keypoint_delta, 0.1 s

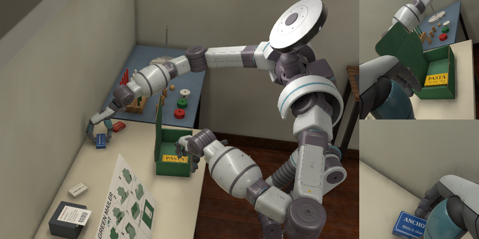R -346 1416 1712, -1 97 -25, -100 -3 -9, 43, tips 21 24 153, 30 87 155, 6 88 155. L 77 1240 1370, -4 100 9, 45 10 -89, 71, tips 21 -12 153, 30 -103 155, 6 -103 155. Base. Camera 2243, 2 60 80, 100 -3 0

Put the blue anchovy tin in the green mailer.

R500500500485499499515500501t500511498i500491499m500495499 L500500500502500496498499504t500501500i500500500m500500500 B500500500
